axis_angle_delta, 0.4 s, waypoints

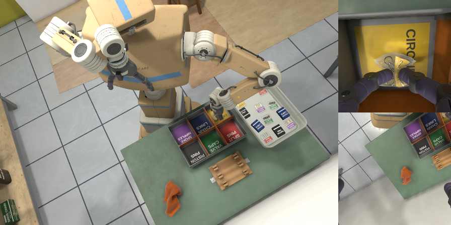R 254 44 618, 9 0 -100, 0 100 0, 126, tips 0 -74 146, 0 74 147. L 109 345 32, -1 0 -100, 83 56 -1, 7, tips 0 14 145, 0 -9 145. Base. Camera 658 331 1440, -36 -16 -92, -10 99 -13

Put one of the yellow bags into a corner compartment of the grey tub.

right position: 0.1 0.0 0.0
left position: -0.2 3.0 7.1; rotation: -0.55 0.83 0.03 16.9; gripper: 8.1; thumb: 0.0 3.5 0.1; index: 0.0 -3.9 0.2
base: 0.0 0.0 0.0
